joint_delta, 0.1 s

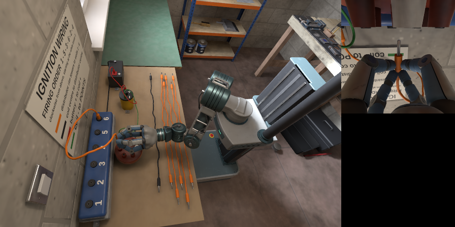R joints 32 -87 53 110 77 -37 24, 712 155 1013, 100 6 1, -5 71 71, 13, tips 0 -19 155, 20 0 156, 0 13 158, -14 0 158. Torso joints 576. Base. Camera 638 479 1715, -20 -53 -83, -98 15 14

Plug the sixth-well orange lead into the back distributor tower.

R518482574448568482547487t500511495i481500490m500474484r526500483 B500500500
